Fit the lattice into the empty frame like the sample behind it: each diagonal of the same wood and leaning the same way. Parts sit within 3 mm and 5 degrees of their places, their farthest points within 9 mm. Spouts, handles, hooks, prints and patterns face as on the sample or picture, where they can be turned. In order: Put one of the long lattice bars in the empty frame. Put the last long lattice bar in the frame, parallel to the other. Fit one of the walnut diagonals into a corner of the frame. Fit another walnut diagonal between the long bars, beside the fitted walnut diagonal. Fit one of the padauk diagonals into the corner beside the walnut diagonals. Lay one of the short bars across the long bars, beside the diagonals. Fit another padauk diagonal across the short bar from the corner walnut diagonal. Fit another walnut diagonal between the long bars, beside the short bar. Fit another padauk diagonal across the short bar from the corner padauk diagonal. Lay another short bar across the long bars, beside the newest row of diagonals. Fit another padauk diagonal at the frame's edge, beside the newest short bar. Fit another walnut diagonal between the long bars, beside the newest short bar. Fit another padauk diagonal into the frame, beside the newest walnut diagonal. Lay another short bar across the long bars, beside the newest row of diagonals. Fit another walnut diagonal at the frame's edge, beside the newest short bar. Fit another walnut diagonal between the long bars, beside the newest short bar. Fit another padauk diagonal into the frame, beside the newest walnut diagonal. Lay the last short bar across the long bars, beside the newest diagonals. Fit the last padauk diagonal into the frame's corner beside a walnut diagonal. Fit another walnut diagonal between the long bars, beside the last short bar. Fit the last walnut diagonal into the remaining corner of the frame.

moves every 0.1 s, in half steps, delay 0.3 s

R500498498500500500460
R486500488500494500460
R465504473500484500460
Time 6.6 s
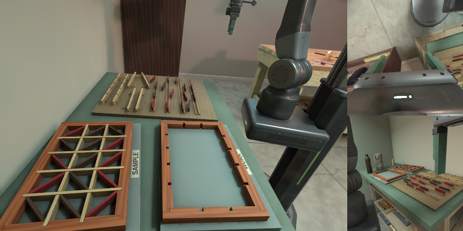C532 R586532534500600500479500402110e611445450

R443508456500476500460
R427510444500472500460
R418510440500470500460
R415510436500470500460
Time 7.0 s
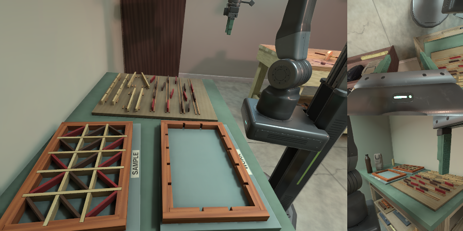C532 R580532531500600500487500401072e611445448

R415510436500470502478
R416510438500472502500
R418512438500472502500
R418512438498470500500
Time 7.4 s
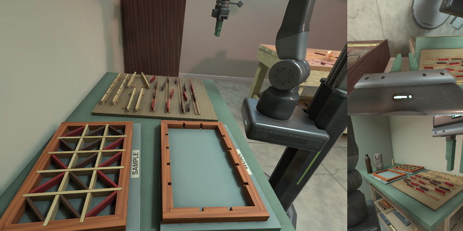C532 R562535517501600500510500401016e609445444

R418510440498470500500
R416512440500470502500
R416510438500470502500
R418510438500472500500
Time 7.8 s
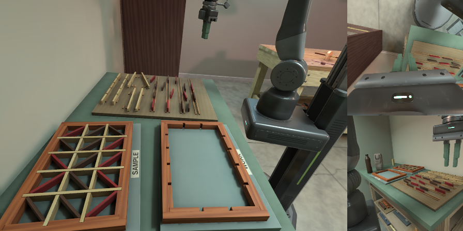C532 R544537504501600500532500405016e604445442

R418512440498472500500
R416512440498470502500
R418510440500470502500
R418510440500470502500
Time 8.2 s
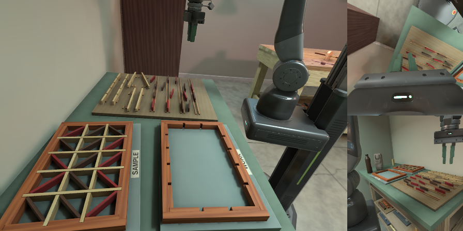C532 R525540490501600500553500415016e596447441

R418510440498470500500
R418510440498470500500
R418512440500472502500
R420512439500472502500
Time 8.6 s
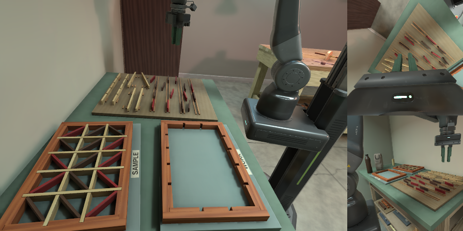C532 R506543477500600500571500430016e585450439

R429508444500472500500
R441506457500474500500
R459504470498480502500
R477502481498488502500
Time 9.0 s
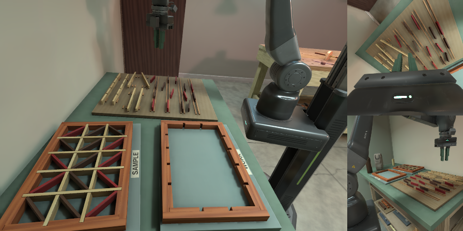C532 R488546464501600500585500447016e572455436

R491500491
R497500496
hold
R502498500
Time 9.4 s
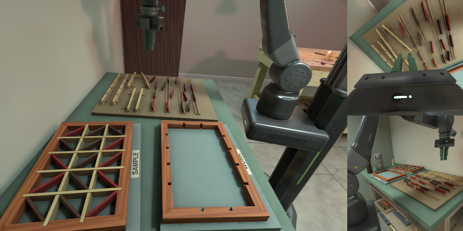C532 R479547458500600500591500458016e565460434

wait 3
R504498501
hold
R502496500
hold
hold
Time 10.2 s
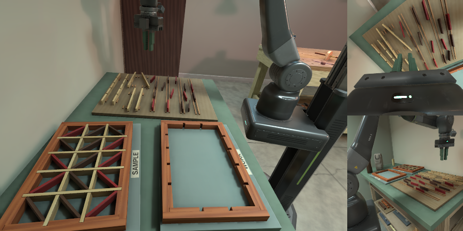C532 R479547458500600500591500458016e564460434

hold
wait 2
R489516492500492500500
R473534482500482500500
R459550472500478500500
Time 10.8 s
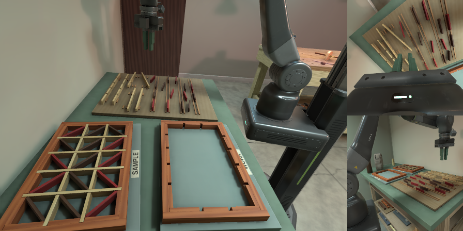C532 R479546458500600500591500458016e564460434

R450556467500478500500
R448560465500476500500
R448560465500476502500
R448560465500476502500
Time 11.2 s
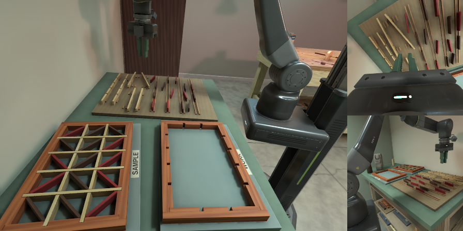C532 R470557452501600500596499472016e555466432

R448558467500476502500
R455550472500478502500
R466538479500482500500
R479524485500488500500
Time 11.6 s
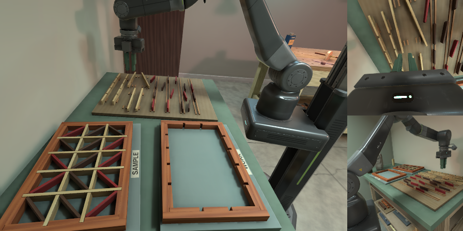C532 R460569445501600500599499489016e546474429

R489516492500494502500
hold
R502500500
hold
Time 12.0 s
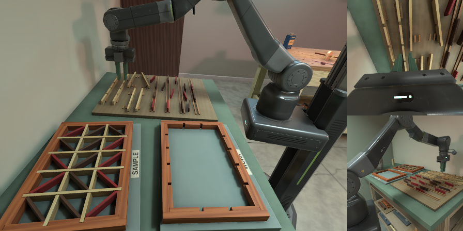C532 R453577441500600501600500500016e538483426

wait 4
R500516500
R498534498
R500538498
R500528500
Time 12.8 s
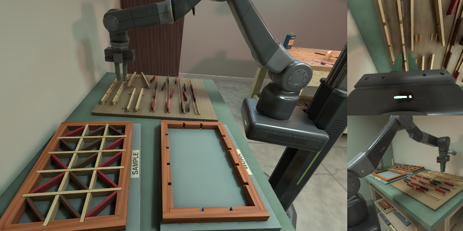C532 R453577441500600501600500501016e538484426

R502516500
hold
hold
R502496502498500500484
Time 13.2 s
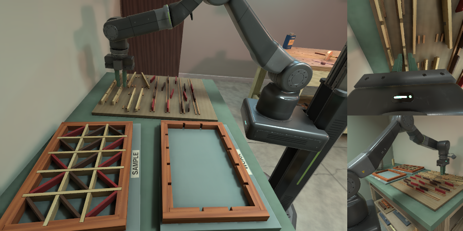C532 R452584440500600501600500501016e535487426

hold
R502498502500500500500
hold
hold
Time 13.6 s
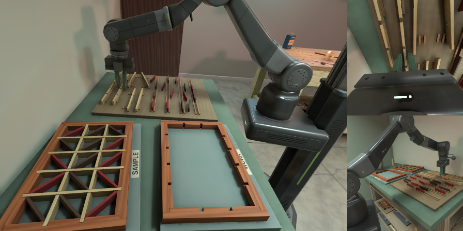C532 R452585440500600500600500501016e535487426

hold
R502496500
R502476500
R503456495
R517454477
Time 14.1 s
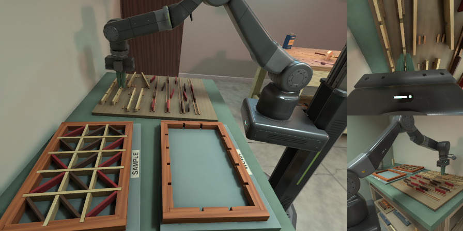C532 R452585440500600500600500501005e535487426

R533462454500498500500
R548472432
R556482419
R559492412
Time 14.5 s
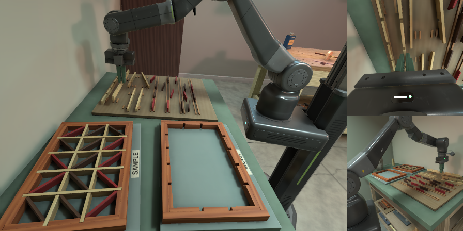C532 R454577437500600500600500501005e538483425

R561496412500498498500
R560498414
R560498414502498500500
R562498414
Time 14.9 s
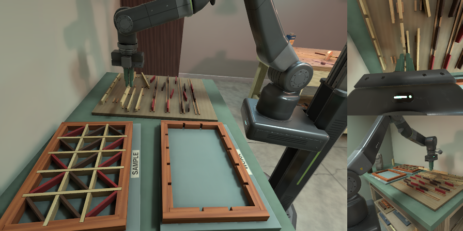C532 R466574419500600501600500502005e548473417

R561498412
R560498414
R560498414500498500500
R560498414
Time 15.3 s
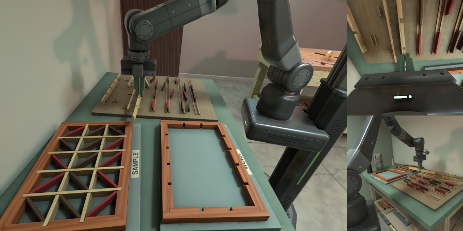C532 R479574399500600502600500503005e557467408

R562500414
R560498414498498500500
R560498414
R562498414500498500500
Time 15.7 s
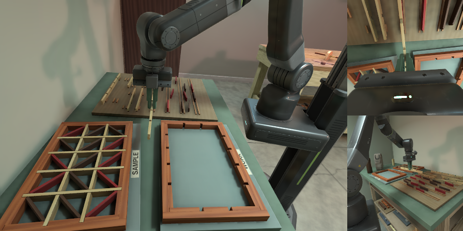C532 R492574380500600502600500504005e565464400

R562498414
R560500414
R558504416500498498500
R550508428
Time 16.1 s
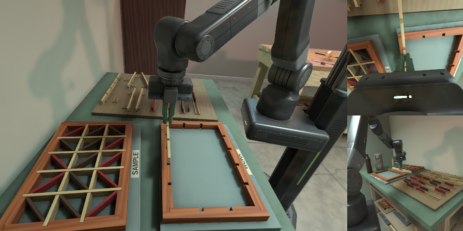C532 R505574360499600503600501505005e573462392

R538508446
R527508465
R517508479
hold
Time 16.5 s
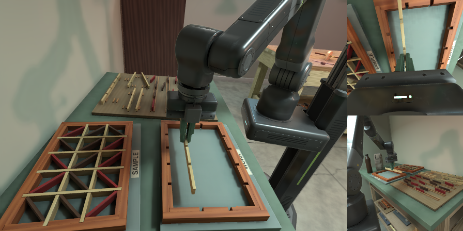C532 R517576343500600503600500506005e579462384

R502500500
R500498502
hold
hold
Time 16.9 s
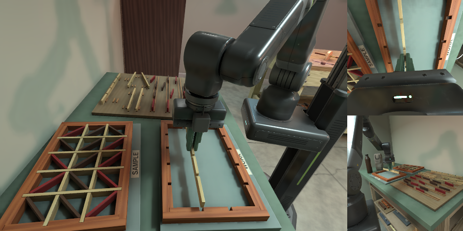C532 R520577339500600503600500506005e580463381

hold
hold
R500498502
hold
hold
R500500502
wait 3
R503506504
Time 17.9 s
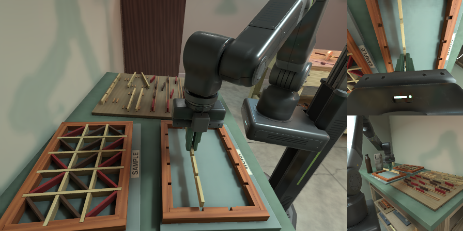C532 R520577339500600503600500506005e580463381

R503512504
R502512502
R502510502
R502506498
R502504498
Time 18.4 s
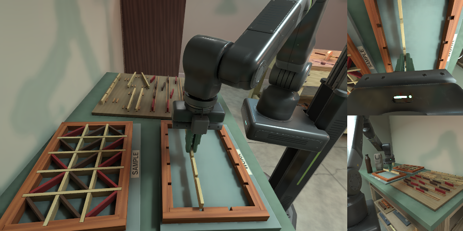C532 R520579339500600503600500506005e580464380

R502506498500500500500
R502508500498500500500
R500510502498500500500
R501514504498500500500
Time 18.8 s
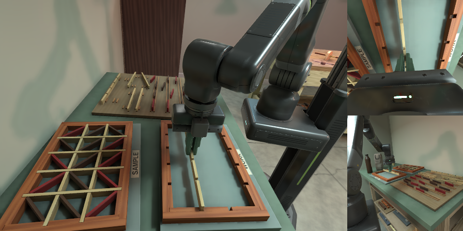C532 R520581338500600502600500506005e579465379

R501516504
R500518502
R500520502498500500500
R501516504
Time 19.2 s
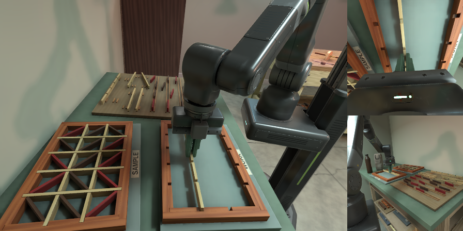C532 R520583338500600501600500506005e578465379

R500512502
hold
hold
R500506502
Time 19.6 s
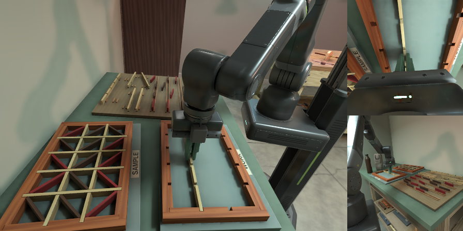C532 R520585338500600500600500507005e578466378

R502500502500502500511
hold
R500500502500500500500
R500498502
R500494502
R502476502
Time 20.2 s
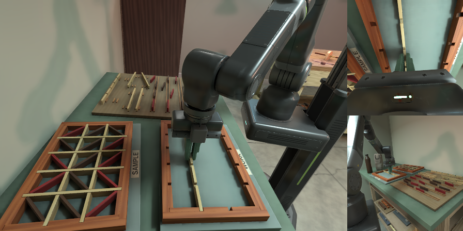C532 R520585338500600500600500506015e578466378

R499458504
R487458522
R470468545
R453478564500502500500
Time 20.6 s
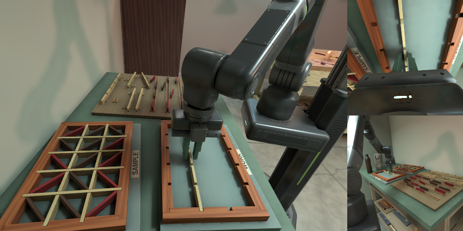C532 R520583338500600500600500506016e578465379

R443486576
R440492582
R440496582
R440498582
